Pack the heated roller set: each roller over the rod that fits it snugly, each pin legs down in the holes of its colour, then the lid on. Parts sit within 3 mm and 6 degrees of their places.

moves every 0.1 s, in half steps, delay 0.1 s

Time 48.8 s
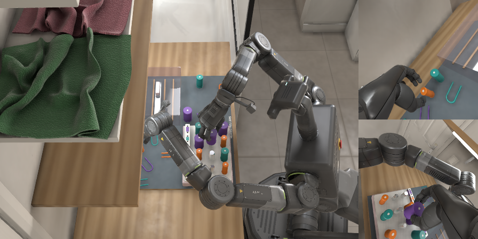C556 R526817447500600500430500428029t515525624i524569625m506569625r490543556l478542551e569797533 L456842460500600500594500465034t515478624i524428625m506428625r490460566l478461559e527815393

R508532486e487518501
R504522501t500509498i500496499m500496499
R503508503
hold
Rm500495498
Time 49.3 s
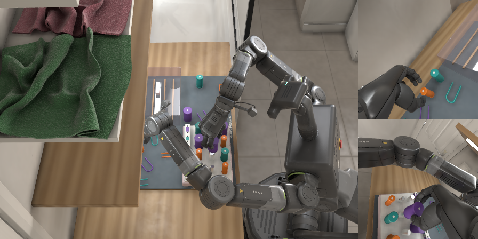C556 R527821445500600500435500424029t515525624i524569625m506570626r490543556l478542551e567799533 L456842460500600500594500465034t515478624i524428625m506428625r490460566l478461559e527815392

hold
R502498501 L502498501
hold
L503498499
hold
hold
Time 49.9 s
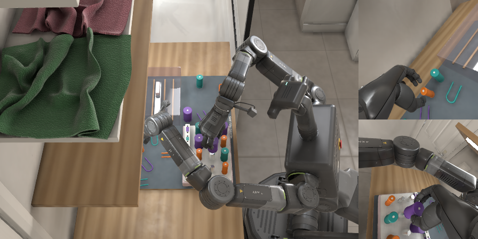C556 R526821445500600500435500424029t515525624i524569625m506570625r490543556l478542551e567799533 L456842460500600500594500465034t515478624i524428625m506428625r490460566l478461559e527815392

hold
R502512501
R500526500
R498534499
R500530500
R502528501
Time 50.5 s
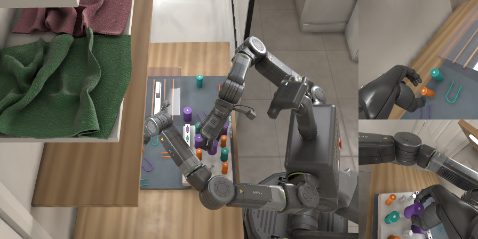C556 R526827445500600500435500424029t515525624i524569625m506570625r490543556l478542551e566802535 L456842460500600500594500465034t515478624i524428625m506428625r490460566l478461559e527815392

R504530501 L504500501
R504540501 L504514501
R502548501 L503530503
R502544501 L501536503
R502532501t502509498i499496499 L501534503e497508497
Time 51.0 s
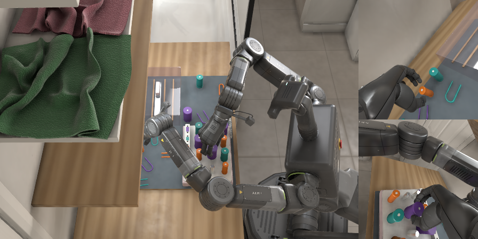C556 R526836445500600500435500424029t515525624i524569625m506570625r490543556l478542551e565805537 L456845460500600500594500465034t515478624i524428625m506428625r490460566l478461559e527816391

R504516501 L503520499e499502497
Le500500500
hold
Rt501507499i499497499m500497499 Lt500498500i500502500m500503500
Rt500502500i500499500m500499500 Lt500492500i500508500m500508500
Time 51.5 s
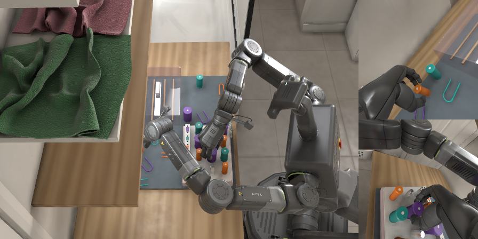C556 R526840445500600500435500424029t516525624i524569625m506570625r490543556l478542551e564807538 L456850460500600500594500465034t515478624i524428625m506428625r490460566l478461559e527817390

Rt500499500i500501500m500501500 Lt500489500i500511500m500512500
Rt500499500i500501500m500501500 Lt500489500i500511500m500512500
Rt500498500i500502500m500502500 Lt500492500i500505500m500505500
Rt500498500i500503500m500503500 Lt500501500i500501500
Rt500495500i500505500m500505500r500499501l500499501 Lt501496498i499502499m500503498
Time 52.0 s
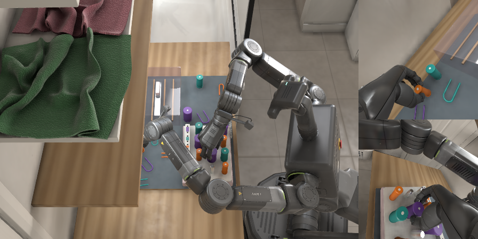C556 R526840445500600500435500424034t515522624i524571625m506572625r490543556l478542551e564807538 L456850460500600500594500465014t515469625i524439626m506439626r490460566l478461559e527817390

Rt500496500r501497503 Lt501490496i499505498m500506497r500500497l501500498
Rm500502500r500498506l501498505 Lt502485495i499506498m500507496
Rl501499503 Lt501487496m500507497r500500497l501499497
R503494499r500500503l501499506 Li499506498r500500497
R503476499r500500502 Lr500500497l500500498
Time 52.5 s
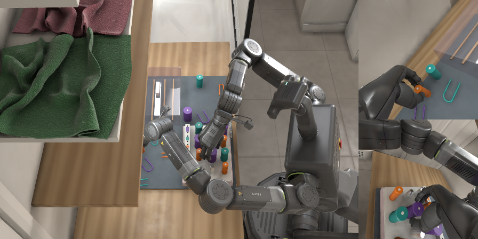C556 R526840445500600500435500424042t515518624i524576625m506576625r490540561l478540555e564807538 L456850460500600500594500465012t516467624i524439625m506440625r490460563l479460557e527817390

R502458505r500500502l500499504e508482495 L504494501r500500497l500500498
R501450526502506501500r500500502l500500502 L504476501r500500497l500500498
R497458554502514501500r500500502 L512458502
R494472583500522500500r500500502 L536444507499508502500r500499497l500499498
R493490604500526500500r500500502 L565446514499518502500
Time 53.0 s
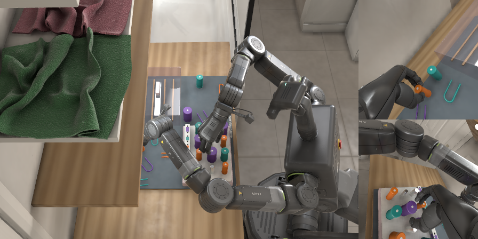C556 R525831451500600500430500428042t515518624i524576625m506576625r490540564l478539559e569803542 L457845460500600500593500464012t515467624i524440625m506440625r490460559l479460554e527815390

R493500615500528500500 L587446518500526500500
R492504619500530500500e549512574 L602448519500528500500t500490498i499505499m500506498r499499499l500499498
R492504619500530500500 L610452520500530500500t500489497
R492502617500530500500 L610454520499530497500t500488496i499506498r499499499
R490504618500530500500 L610454520499532497500t500488496m499507497r500498499e515478484
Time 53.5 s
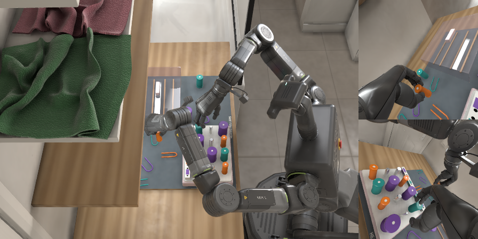C556 R523832477500600500416500446042t515518624i524576625m506576625r490540566l478539559e579806558 L477834465499600500584501447012t515467624i524440625m507440625r490459556l478458551e530810383

R490504618500532500500 L612454521501532498500e514474490
R492502619502530501500 L612452521500532500500e516474491
R492502617502530501500 L613454519500532500500
R490502616502530501500 L608456519501532498500
R489504614500530500500e542518531 L604460520501530498500
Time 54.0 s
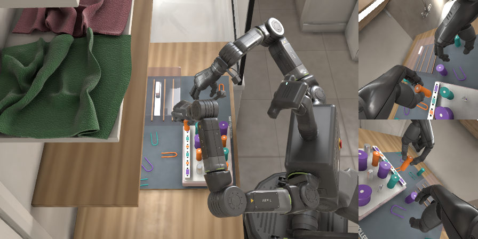C556 R520833510499600500404499472042t515518624i524576625m506576625r490540566l478539559e594813573 L507821470499600500565501424012t515467624i524440625m506440625r490457556l478458551e535804380

R489504614501530498500e541518528 L594472518499526497500
R492506612500530500500e536518524 L580488513498522499500t500491497i499505498m500506497
R492512600502526501500e532522523 L551510506500514500500t500492498i499504499m500505498
R495522581502522501500e525520518 L523526502t500493498
R495534547 L503526497501502498500i499503499
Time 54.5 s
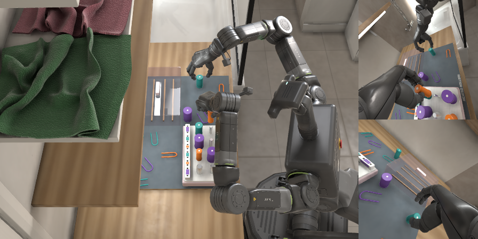C556 R517835536500600499400500495042t515518624i524576625m506576625r490540566l478539559e602816579 L526818474499600500550500413012t515467624i524440625m506441625r490457556l478458551e536801381

R497536518500506500500
R501524498
R503506497
R503498497
L501498498
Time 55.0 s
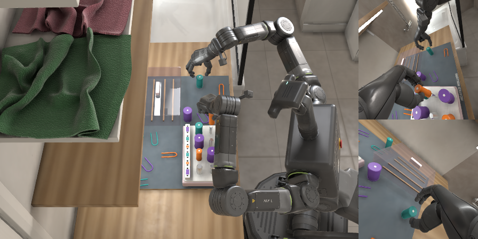C556 R516842542500600499400500501042t515518624i524576625m506576625r490540566l478539559e604820581 L526821474500600500549500413012t515468624i524440625m506440625r490457556l478458551e535803380

hold
hold
hold
R500496494 L502498494
hold
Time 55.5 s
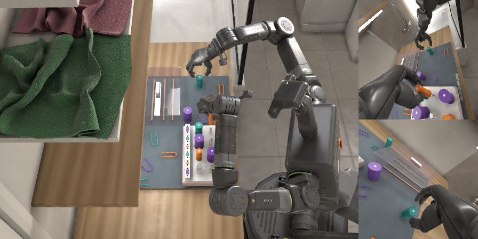C556 R516842542500600500400500501042t515518624i524576625m506576625r490540566l478539559e604820581 L526821474500600500549500413012t515468624i524440625m506440625r490457556l478458551e535803380

hold
L501498498
L501498498
hold
R503504499 L501504496502500501500
R504520500 L504516495507500505500
R504532501 L504526495508500507500
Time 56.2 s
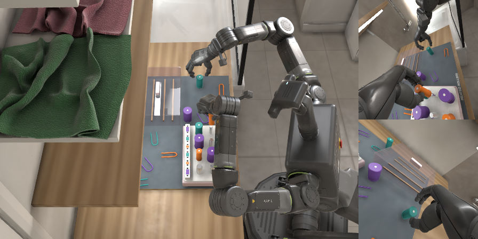C556 R516843542500600500400500501042t515518624i524576625m506576625r490540566l478539559e604821581 L526822474499600501549501413012t515468624i524440625m506440625r490457556l478458551e535804378

R503536499 L504530495508500507500
R503528499t500505500i500495500m500495500 L503530497507500505500
R503516499t500511500i500489500m500489500 L503530497
Rt500512500i500488500m500488500 L503532497
Rt500511500i500489500m500489500 L503544497e497514492
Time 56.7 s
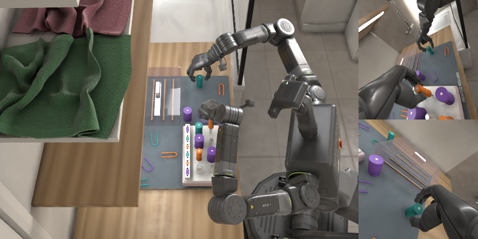C556 R517850542500600500400500501034t515522624i524571626m506571626r490540566l478539559e605824583 L526829474495600506549508413012t515468624i524440625m506440625r490457556l478458551e534808375

Rt500503499i500498499m500498499 L501548498
Rt500508497i499498498m500497497r500500498l501500498 L501544498
Rt501514495i499496498m499495497r500500497 L501528498t499496499i500502500m500502499
Rl501500497 Lt500499500i500501500m500501500
Ri499494499m500493498r500500497 Lt500501500i500499500m500499500
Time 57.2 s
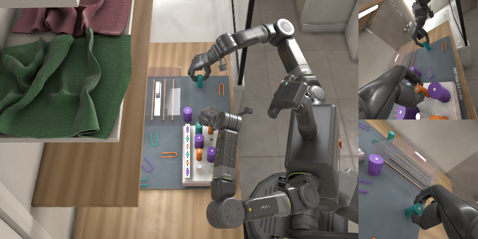C556 R517850542500600500400500501021t515529624i524565625m506566625r490540564l479539558e605824583 L526840474495600506549507413013t515468624i524439625m506440625r490457556l478458551e533812373

Rt501511497i499493498m500492497r500500497l500500498 L503498499t500502500i500498500m500499500
Rl500500498 Lt500502500i500497500m500498500
Rt500507499i499496499m500494498r500500497l500500498 Lt500503500i500497500m500497500
Rl500501498 Lt500505500i500495500m500493500r500501502l500501501
Rr500501497l500501498 Lt500504500r500502506l501502505
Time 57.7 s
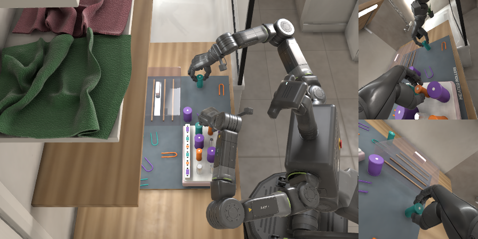C556 R517850542500600500400500501021t515529624i524564625m506565625r490540560l479540554e605824583 L526840474495600506549508413020t514471624i524436625m506437626r490457556l478458551e533812373

Rt500509498m500496499l500501498 Lr500501504l500502504
Lt501501500m501499500r500503504l501502504
R501486496r500501498l500501498 Li500499500r500502504l500501504
R501468496
R502444494e488472487
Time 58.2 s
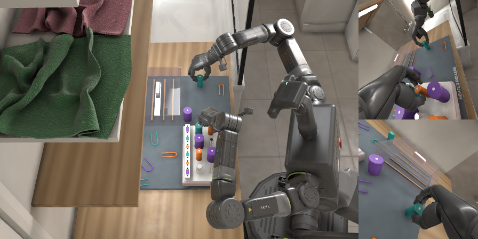C556 R517849542500600500400500501021t515529624i524564625m506566625r490541557l478541552e605824583 L526840474495600506549508413027t515474624i524432625m506432626r490460562l478461556e533812373

R502424490502498501500m500495498r499502499e487464484 Lr500500502l501500502
R503418475502494501500t501509498m500493498e480462480 L501488496
R506428451500490500500e475460476 L501466496r500499501
R509450426501484498500t500509498i500497500 L499454485500498500500r500499501
R508460405500480500500t499506499i500499500 L491450462498496499500
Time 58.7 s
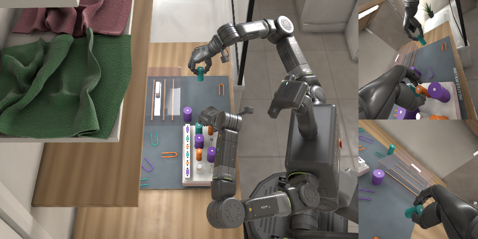C556 R517832536500600500400500496017t516531624i523561624m507566626r490543556l478542551e601814577 L526836474495600506549508413027t515475624i524432625m507432626r490460565l479461560e534810373

R509470392500476500500t498503499m499494498r500500501 L483460432498492499500
R510476382500474500500i500501500l501500501 L478474406498490499500
R512478378500474500500r500500502 L475486390499488497500e531524418
R512480378500474500500m500495498 L474494383497488497500e537530413
R511480380500474500500e455468449 L474494383497488497500e541530419
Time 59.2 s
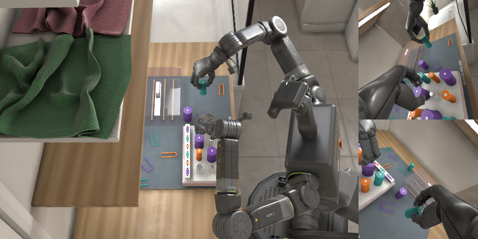C556 R520826508500600500403500475018t515529624i523560624m506565626r490543557l479542552e590807568 L521830453496600504556506417028t515475624i524432625m507432626r490460566l479461560e540814356

R510480382500472500500e455470444 L473496385497488497500e541534426
R510478382499472502500e454472440 L471492384498488499500e543532431
R510478382497474501500e452476435 L473494385496488499500e544534435
R510480382498474499500e453478431 L473494385497488497500e544532446
R512480383500474500500 L473494385497486497500e544528452
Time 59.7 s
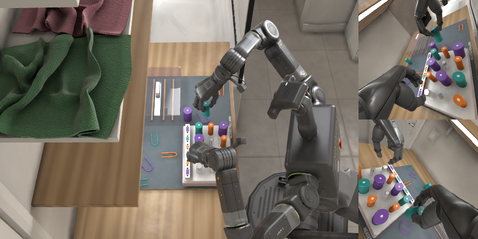C556 R522821481500600500411500455018t515529624i523560624m506565625r490543558l479542552e581801556 L515829427497600503563504423028t515475624i524432625m507432626r490460566l479461560e550821342

R512480383500472500500 L473494389496486499500
R512478383497474501500 L476494399496488499500
R511482386498474499500 L482496418496492499500
R510482388500474500500t499506499m500496499l500499501 L485496443498494499500
R511488393499476502500 L493496467
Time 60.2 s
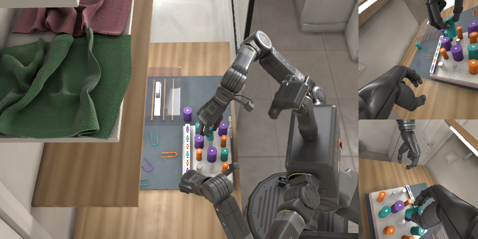C556 R524817448500600501425501434018t515529624i523560624m506565625r490543558l479542552e569795531 L508828399500600500571501430028t515475624i524432625m507432626r490460566l479461560e560828331

R511498404499478502500 L499496487
R510512429497484501500m500495498
R507528464498492499500
R504530491
R501520503
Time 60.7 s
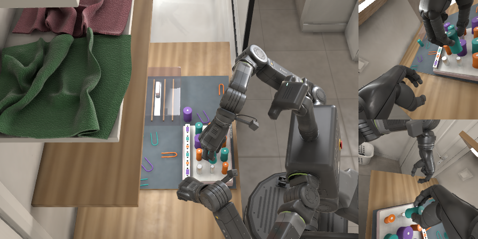C556 R526818430500600500435500424018t515530624i523561624m506565626r490543558l478541553e565796519 L507828395500600500572501431028t515475624i524432625m507432626r490460566l479461560e561828331

R501504503499500502500
hold
hold
hold
hold
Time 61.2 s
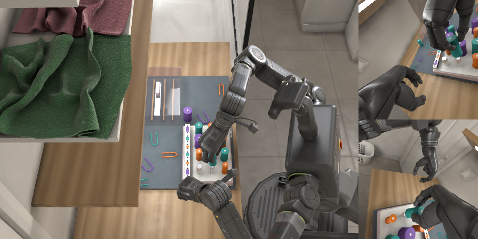C556 R526821430500600500435500424018t515530624i523561624m506565626r490543558l478541553e564798520 L507828396499600500572500431028t515475624i524432625m507432626r490460566l479461560e561828331

R503498503
R504498506e504496501 L504496506
hold
hold
hold
L502498501
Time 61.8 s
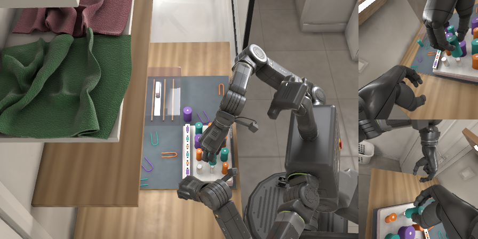C556 R526821430500600500435500424018t515530624i523561624m506565626r490543558l478541553e565797521 L507828396499600500572500431028t515475624i524432625m507432626r490460566l479461560e560828331

hold
R504504500503500503500
R508514495509500510500
R512524490515500516500
R513530488518500520500
R510530491513500516500
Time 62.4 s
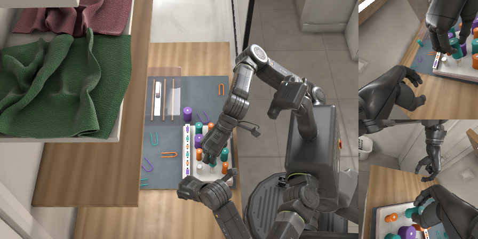C556 R527824429494600506435500424018t515530624i523561624m506565626r490543558l478541553e566795519 L507828396500600500572500431028t515475624i524432625m507432626r490460566l479461560e560828331

R506530496
R502536501
R501548503
R503550503
R504544501
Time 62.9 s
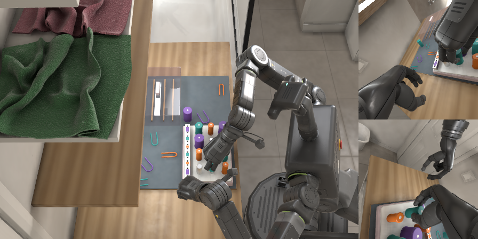C556 R527835428487598512435501424018t515530624i523561624m506565626r490543558l478541553e564797519 L507828396500600500572500431028t515475624i524432625m507432626r490460566l479461560e560828331

R504528501
hold
hold
R502494501
R502478501
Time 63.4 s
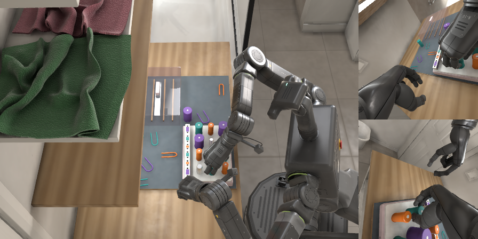C556 R528840428487598512435501424018t515530624i523561624m506565626r490543558l478541553e564798519 L507828396499600500572500431028t515475624i524432625m507432626r490460566l479461560e560828331

R502460501
R504444501
R504440501e514478486
R504438501
R502440501
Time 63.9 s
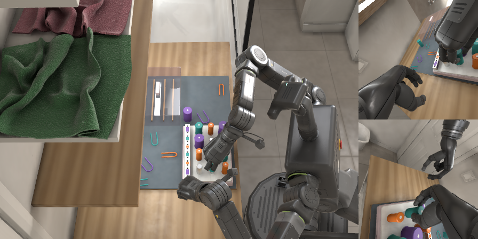C556 R527831428487599512435500424018t515530624i523561624m506565626r490543558l478541553e566795518 L507828396500600500572500431028t515475624i524432625m507432626r490460566l479461560e560828331

R502444501
R501452503e516480487
R503470503e514482490
hold
hold
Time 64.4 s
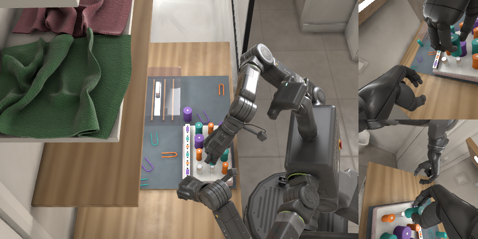C556 R527819428487598512435501424018t515530624i523561624m506565626r490543558l478541553e570790515 L507828396500600500572500431028t515475624i524432625m507432626r490460566l479461560e560829331

hold
R501514503
R501530503503500499500
R501542503
R502540501
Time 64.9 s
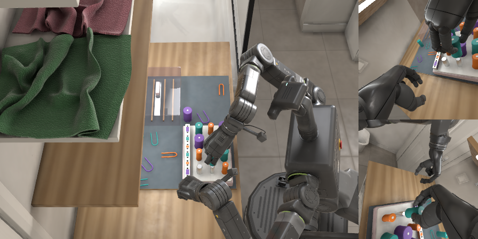C556 R527823428488598513435502424018t515530624i523561624m506565626r490543558l478541553e568791516 L507828396500600500572500431028t515475624i524432625m507432626r490460566l479461560e560829331

R502536501
R502532501
R502540501
R504550501
R503550503t500505499r500499500
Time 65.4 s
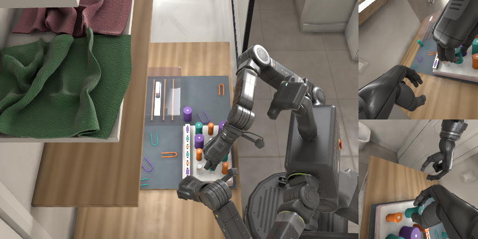C556 R527832428488598513435502424018t515530624i523561624m506565626r490543558l478541553e567794517 L507828396499600500572500431028t515475624i524432625m507432626r490460566l479461560e560829331

R504536501
R502520501
hold
hold
hold
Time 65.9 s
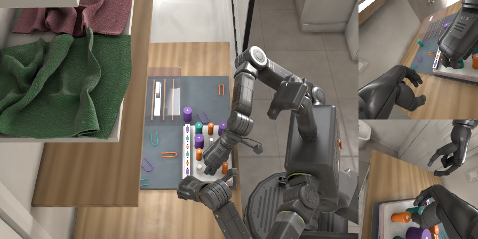C556 R527840428488598513435502424018t515530624i523561624m506565626r490542558l478541553e565797518 L507828396499600500572500431028t515475624i524432625m507432626r490460566l479461560e560829331

R504478501e506490496
R504458501e511484493
R504442501
R501442503
R501438503
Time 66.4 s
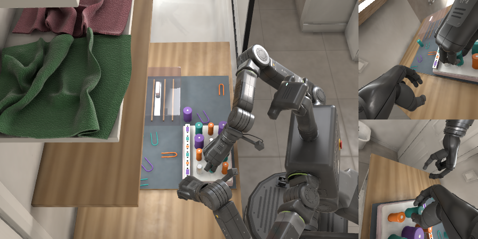C556 R527833428488598513435502424018t516530624i523561624m506565626r490542558l478541553e566794518 L507828396500600500572500431028t515475624i524432625m507432626r490460566l479461560e560829331

R502440501
R504442501
R504450501e516478485
R504470501e514482490
Re507492494
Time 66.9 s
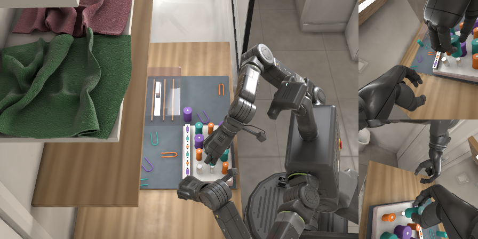C556 R527819428488598513435502424018t516530624i523561624m506565626r490542558l478541553e570790515 L507828396500600500572500431028t515475624i524432625m507432626r490460566l479461560e560828331

hold
hold
hold
R502514501
R502530501502500501500
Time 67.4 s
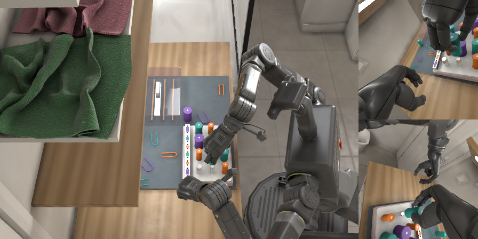C556 R527819428488598513435502424018t516530624i523561624m506565626r490542558l478541553e571789514 L507828396500600500572500431028t515475624i524432625m507432626r490460566l479461560e560828331

R501542503503500499500
R501540503
R501536503
R504532501
R504540501
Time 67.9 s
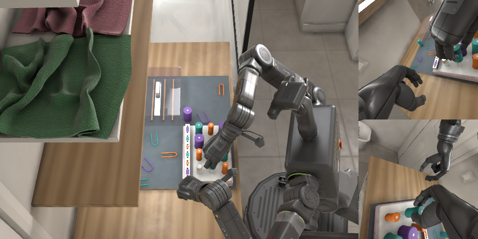C556 R527830428488598514435503424018t516530624i523561624m506565626r490542558l478541553e568792516 L507828396500600500572500431028t515475624i524432625m507432626r490460566l479461560e560828331

R504550501e492512505
R501548503
R502536501
R502518501
hold
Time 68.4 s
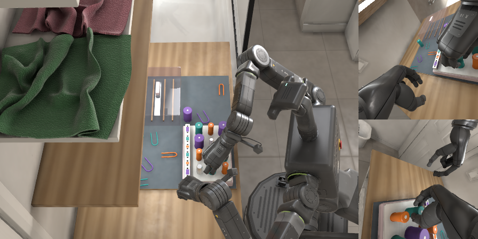C556 R527840428488598514435503424018t516530624i523561624m506565625r490542558l478541553e567794517 L507828396500600500572500431028t515475624i524432625m507432626r490460566l479461560e560829331

hold
hold
Rt499503499m500498499 L494500515500498500500
Rt499500500m500499500 L484502530500494500500t500501500i500499500m500499499
Rt500499500i500501500m500501500 L466508556500492500500e471480525
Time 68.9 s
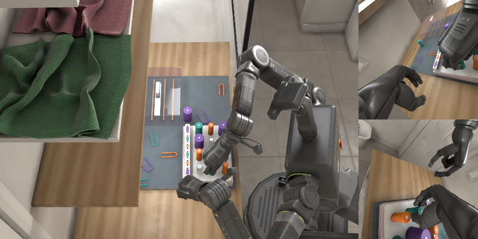C556 R527840428488598514435503424019t516529625i523561624m506565626r490542558l478541553e566794517 L506828399500600500573500432028t515475624i524432625m507432625r490460566l479461560e558828332

Rt500498500i500502500m500502500 L455510575500490500500t500502500i500498500m500498500
Rt500498500i500503500m500503500 L445512588500488500500
R503496503t500497500i500504500m500503500 L443514594500486500500t500502500i500498500m500498500
R504480501t500494500i500507501m500505500r500500502l500500502 L439514599499486502500
R503460503i500507501r500500504l500500503 L439512599499486502500t500502500m500498500
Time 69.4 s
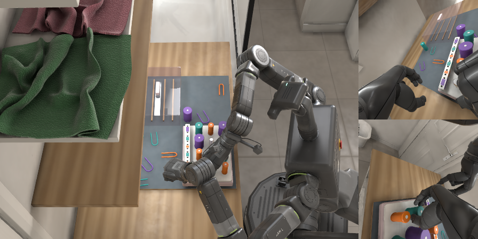C556 R527839428489598514435503424027t516525625i523565625m506569626r490542558l478541553e567794517 L491832420500600500580500440033t515477624i524429625m507429625r490460566l479461560e545821346

R505450521498504499500i501506501 L440514597499486502500e449476579
R503452548496510499500r500500503l500500503 L440514597501486503500t500502500i500498500m500498500
R504464579494518498500r500500502 L439514599501484503500
R506480598494522498500i500501500r500500502 L439514599500486500500t500502500m500498500
R506490609493524497500r500500502l501500501e534502590 L438514601500486500500
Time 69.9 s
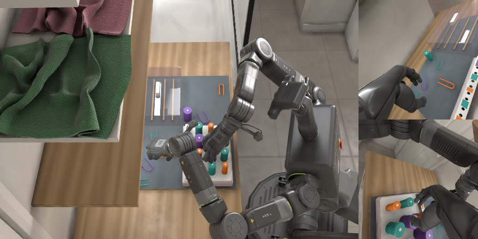C556 R527830442491599512427502431035t516521625i524571626m506572626r490542563l478541557e571792529 L475836444501600500587499450037t515479624i524427625m507427625r490460566l479461560e533816368

R504492613493526497500e541504590 L439514599499486502500i500499500
R506494614493526497500r500499501 L440514597501486503500
R506494614493526495500r500499501l500499501 L441510595501486503500t500502500i499498500m500499500
R506494614493526495500 L445512588501486503500
R504494613493526495500r500499501e550522577 L451512578499488502500i500499500m500499500
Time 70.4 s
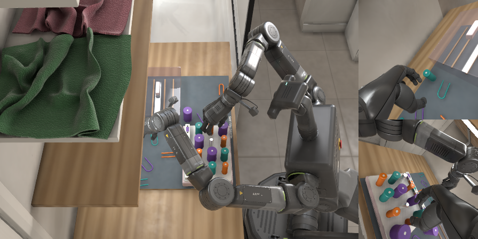C556 R528829467496600507415500447036t516521625i524572626m506572626r490541565l478540558e580793547 L461840466501600500592499460040t515481624i524426625m507426625r490460566l479461560e527816391

R504494613494526498500l501499501 L464508557501492503500
R506492609494526498500 L476504536501494503500
R505494594494522498500 L491498514
R503494576495518496500
R504496553497512497500 L501498496500500500500
